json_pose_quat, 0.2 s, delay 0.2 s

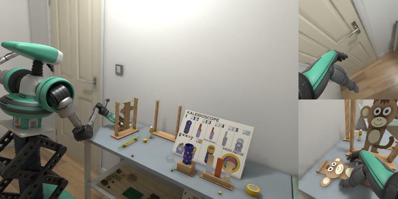R 597 -207 35, 62 -8 -78, 2 -99 11, 71, tips 15 3 125, 24 90 125, 6 90 125, -10 40 66, -21 39 60. L 380 461 380, 0 0 -100, -100 0 0, 96, tips 15 12 123, 21 -106 124, 4 -106 125, -13 -107 122, -28 -104 102. Base. Camera -552 -1209 677, 81 52 -27, 56 -83 8
{"right": {"position": [0.597, -0.207, 0.035], "rotation": [0.050, 0.943, 0.030, 0.327], "gripper": 0.071, "thumb": [0.015, 0.003, 0.125], "index": [0.024, 0.090, 0.125], "middle": [0.006, 0.090, 0.125], "ring": [-0.010, 0.040, 0.066], "little": [-0.021, 0.039, 0.060]}, "left": {"position": [0.380, 0.461, 0.380], "rotation": [0.000, 0.707, -0.707, 0.000], "gripper": 0.096, "thumb": [0.015, 0.012, 0.123], "index": [0.021, -0.106, 0.124], "middle": [0.004, -0.106, 0.125], "ring": [-0.013, -0.107, 0.122], "little": [-0.028, -0.104, 0.102]}, "base": [0.000, 0.000, 0.000]}

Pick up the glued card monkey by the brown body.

{"right": {"position": [0.602, -0.208, 0.032], "rotation": [0.020, 0.994, 0.021, 0.106], "thumb": [0.015, 0.003, 0.124], "index": [0.024, 0.089, 0.125], "middle": [0.006, 0.089, 0.125]}, "left": {"position": [0.381, 0.462, 0.380]}}
